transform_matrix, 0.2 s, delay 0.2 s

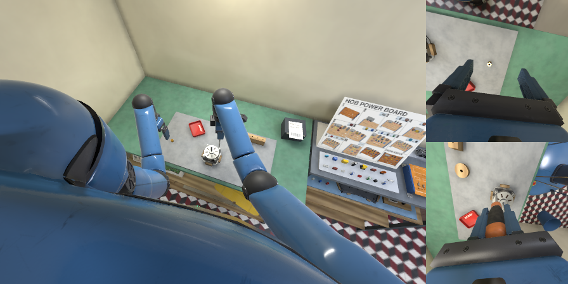R 498 183 229, 0 0 -100, -90 -43 0, 30. L 400 480 164, 0 0 -100, -10 99 0, 94. Base. Head 25 60. Camera 90 29 912, 45 21 -87, 43 -90 0
right matrix: 0.428 -0.904 -0.004 0.498 -0.904 -0.428 -0.002 0.183 0.000 0.005 -1.000 0.229; gripper: 0.030
left matrix: -0.995 -0.102 -0.002 0.400 -0.102 0.995 0.001 0.480 0.001 0.001 -1.000 0.164; gripper: 0.094
base: 0.000 0.000 0.000
head: 0.441 1.053

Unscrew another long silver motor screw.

right matrix: -0.473 -0.881 -0.002 0.497 -0.881 0.473 -0.007 0.185 0.008 -0.001 -1.000 0.229; gripper: 0.024
left matrix: -0.995 -0.102 -0.002 0.400 -0.102 0.995 0.001 0.480 0.002 0.001 -1.000 0.164
head: 0.438 1.053
